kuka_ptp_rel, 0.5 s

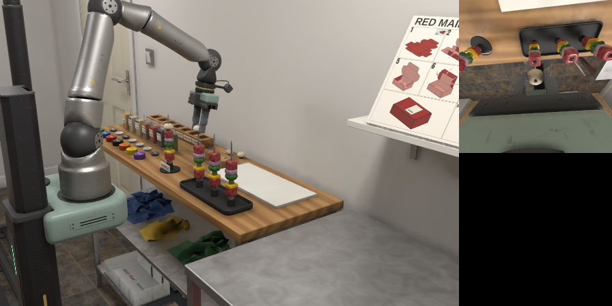R joints -42 19 -48 111 13 69 -12, 439 13 1097, -21 0 -98, 0 -100 0, 33. Torso joints 577. Base. Camera -403 -1340 1532, 55 77 -31, 81 -58 0

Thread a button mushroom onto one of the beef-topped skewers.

PTP_REL {A1 0.92, A2 3.68, A3 0.44, A4 2.68, A5 3.32, A6 -4.89, A7 -2.94}
GRIP(30.4)
